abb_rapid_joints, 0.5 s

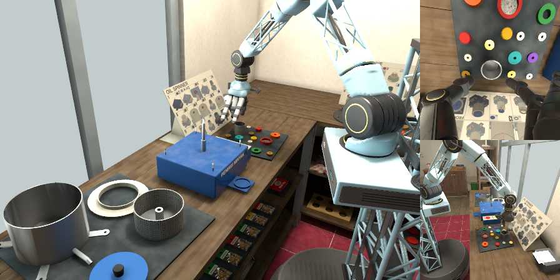R joints 58 40 14 100 -11 42 -112, 525 -493 111, 1 3 -100, 29 96 3, 68, tips 0 -47 176, 30 125 157, 0 45 178, -30 122 159. Torso joints 476. Base. Camera 376 1023 755, 17 -87 -46, -98 -20 1
MoveAbsJ [57.7,40.5,14.0,100.2,-11.1,41.6,-111.8], vmax, fine, tool0;
g_MoveTo 67.9;
Set_thumb [0.0,-46.7,175.9];
Set_index [30.3,124.7,156.9];
Set_middle [0.0,44.6,178.0];
Set_ring [-30.3,122.1,159.4];
Set_torso [476.0];
Set_base [0.0,0.0,0.0];

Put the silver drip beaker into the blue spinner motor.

MoveAbsJ [57.6,42.1,13.5,102.2,-11.7,37.7,-111.4], vmax, fine, tool0;
g_MoveTo 60.2;
Set_thumb [0.0,-43.7,175.9];
Set_index [30.3,124.2,157.5];
Set_middle [0.0,41.0,178.0];
Set_ring [-30.3,124.6,156.9];
